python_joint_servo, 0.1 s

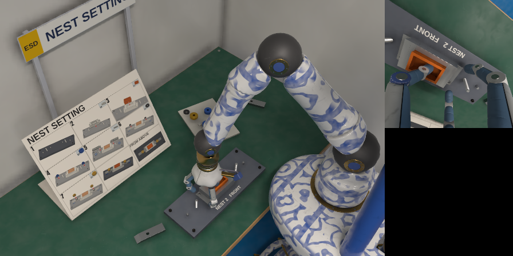R joints -25 36 10 124 -23 22 -35, 372 201 53, 2 -4 -100, 0 100 -4, 69, tips 0 -43 148, 37 21 147, -37 21 147. Torso joints 582. Base. Camera -119 784 1214, 45 -48 -75, -73 -68 0
arm.servo_j([-0.438, 0.633, 0.183, 2.162, -0.399, 0.390, -0.617])
arm.gripper.move(0.069)
arm.move_thumb(0.000, -0.043, 0.148)
arm.move_index(0.037, 0.021, 0.147)
arm.move_middle(-0.037, 0.021, 0.147)
torso.move(0.582)
base.move(0.000, 0.000, 0.000)

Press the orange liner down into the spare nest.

arm.servo_j([-0.341, 0.562, 0.237, 2.206, -0.342, 0.371, -0.716])
arm.gripper.move(0.072)
arm.move_thumb(0.000, -0.045, 0.149)
arm.move_middle(-0.037, 0.022, 0.146)
